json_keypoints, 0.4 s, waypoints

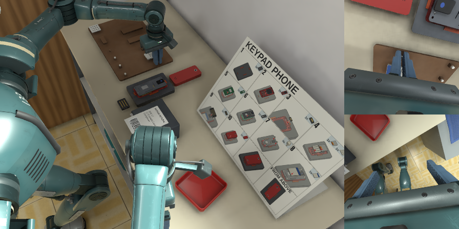R 374 -182 220, 0 0 -100, 0 -100 0, 110. L 481 423 30, 0 0 -100, -96 -29 0, 5. Base. Camera 348 -430 841, 13 58 -80, 98 -21 0
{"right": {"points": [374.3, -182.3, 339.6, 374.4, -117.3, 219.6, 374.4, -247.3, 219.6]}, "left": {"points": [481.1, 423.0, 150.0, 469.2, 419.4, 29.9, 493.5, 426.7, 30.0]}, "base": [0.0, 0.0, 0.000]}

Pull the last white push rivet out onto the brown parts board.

{"left": {"points": [481.3, 423.0, 147.7, 464.4, 418.0, 27.7, 498.6, 428.2, 27.8]}}
